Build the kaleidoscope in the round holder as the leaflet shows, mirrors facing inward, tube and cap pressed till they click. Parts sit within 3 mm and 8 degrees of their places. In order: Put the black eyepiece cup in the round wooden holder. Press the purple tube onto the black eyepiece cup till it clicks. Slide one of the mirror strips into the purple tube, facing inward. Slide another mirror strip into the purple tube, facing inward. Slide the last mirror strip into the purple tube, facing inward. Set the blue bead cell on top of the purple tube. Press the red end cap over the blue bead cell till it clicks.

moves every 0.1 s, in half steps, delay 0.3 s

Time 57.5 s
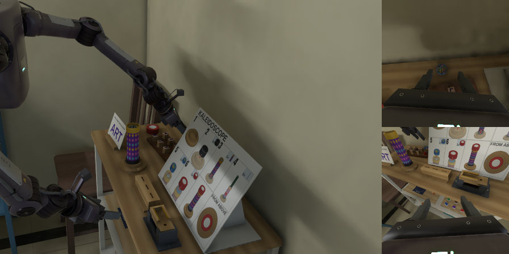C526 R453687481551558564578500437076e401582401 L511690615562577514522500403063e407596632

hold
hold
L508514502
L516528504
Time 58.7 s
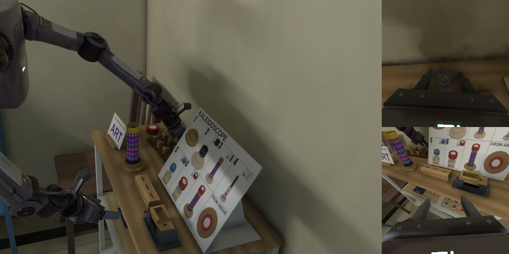C526 R453687481551557564578500437076e401582401 L517704618562577516524500403063e412606621

L498498501500500500473
hold
hold
hold
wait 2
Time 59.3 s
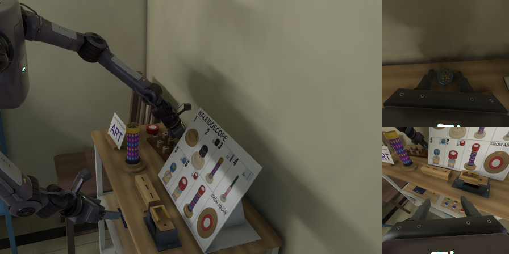C526 R453687481551557564578500437076e401582401 L517704618562577516524500403043e412606621

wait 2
L494472499
L487446493
L468432480500504500500e484450550
L447430463500510500500
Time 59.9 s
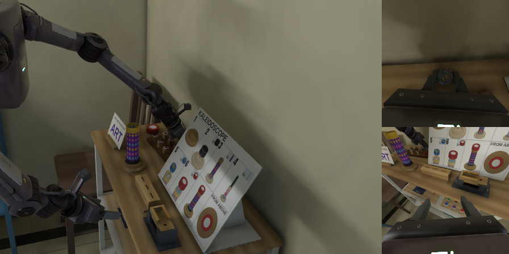C526 R453687481551558564578500437076e401582401 L516702617562577516524500403039e412605622

L438430457500510500500
L435434454500510500500
L435436452500510500500
L433438451500510502500
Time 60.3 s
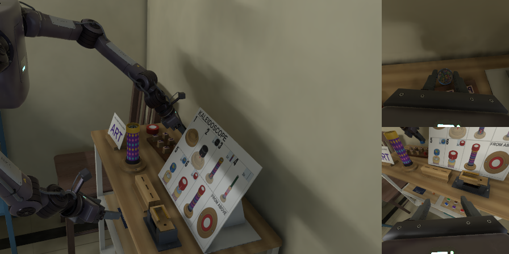C526 R453687481551557564578500437076e401582401 L507687610563576512519500402039e405594635

L432440449500512502500
L430444449500512500500
L428448448500512500500e477474519
L428448446500512500500
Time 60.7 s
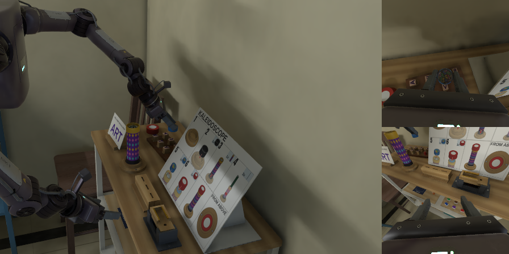C526 R453687481551557564578500437076e401582401 L492673599564577507511500401039e397587643

L427452446500512502500
L425456445500512502500
L423458443500512500500
L425468445500512500500
